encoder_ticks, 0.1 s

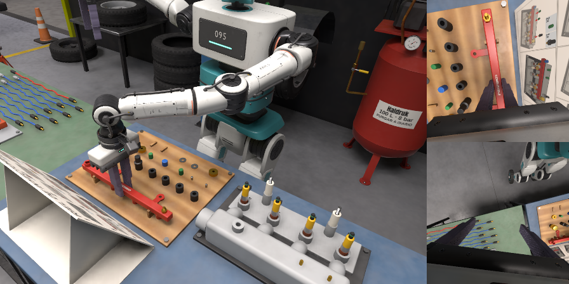R joints 164 74 -134 97 -69 115 -145, 350 -460 308, 0 0 -100, 26 97 0, 128. L joints 82 -1 -82 36 79 -88 -46, 610 58 30, 0 0 -100, 99 14 0, 22. Torso joints 388. Base. Camera 897 636 651, -61 -53 -60, -67 74 4
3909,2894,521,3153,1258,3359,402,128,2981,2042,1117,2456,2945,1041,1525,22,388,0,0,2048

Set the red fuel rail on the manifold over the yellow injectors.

3909,2897,520,3156,1256,3358,403,128,3018,2049,1109,2470,2973,1016,1532,0,389,0,0,2048
